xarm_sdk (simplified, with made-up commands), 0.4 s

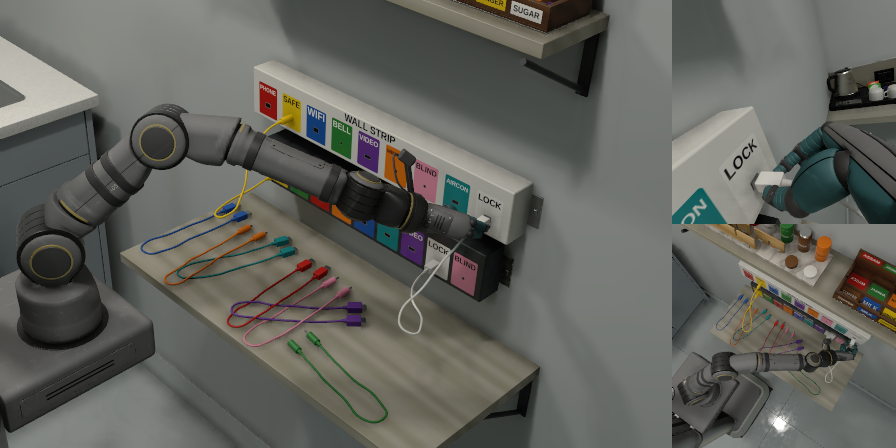R 574 -453 280, 89 1 -46, 1 -100 -1, 4, tips 12 27 104, 13 51 106, 5 37 53. Base. Camera -531 -1205 1139, 60 58 -55, 71 -70 3
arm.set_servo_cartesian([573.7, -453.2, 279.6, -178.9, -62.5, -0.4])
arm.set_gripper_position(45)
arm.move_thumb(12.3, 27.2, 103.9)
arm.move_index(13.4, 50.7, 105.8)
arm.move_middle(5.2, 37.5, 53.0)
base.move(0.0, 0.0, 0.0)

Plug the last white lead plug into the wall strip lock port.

arm.set_servo_cartesian([575.0, -451.6, 277.7, -180.0, -78.6, 0.0])
arm.set_gripper_position(0)
arm.move_thumb(14.7, 36.6, 101.3)
arm.move_index(15.0, 39.7, 102.3)
arm.move_middle(5.2, 37.4, 53.6)
